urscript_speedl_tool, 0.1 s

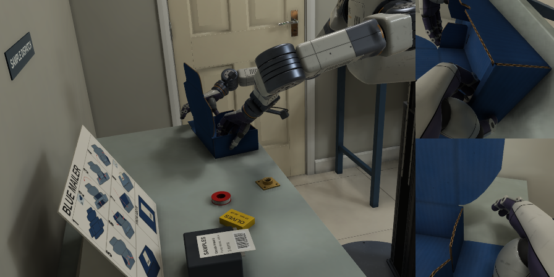R -73 603 1618, -12 76 -64, -95 -28 -15, 96, tips 15 -31 112, 22 124 112, 4 125 113, -12 125 110, -29 121 89. L 21 603 1366, -49 85 -20, 32 -4 -95, 20, tips 15 -32 123, 21 -69 125, 4 -66 124, -12 -65 121, -27 -68 109. Base. Camera 1440, -3 39 92, 100 9 0

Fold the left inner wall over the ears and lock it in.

speedl(in_tool([-0.028, -0.013, 0.029, -0.04, -0.03, -0.04]), a=5) # right
rq_move(0) # right
set_thumb([0.000, 0.000, 0.000]) # right
set_index([0.000, 0.000, 0.000]) # right
set_middle([0.000, 0.000, 0.000]) # right
set_ring([0.000, 0.000, 0.000]) # right
set_little([0.000, 0.000, 0.000]) # right
speedl(in_tool([0.000, 0.000, 0.000, 0.00, 0.00, 0.00]), a=5) # left
rq_move(242) # left
set_thumb([0.000, 0.040, 0.010]) # left
set_index([0.005, -0.012, 0.001]) # left
set_middle([-0.001, -0.019, 0.009]) # left
set_ring([0.000, 0.000, 0.000]) # left
set_little([-0.001, 0.012, 0.000]) # left
set_base([0.000, 0.000, 0.00])
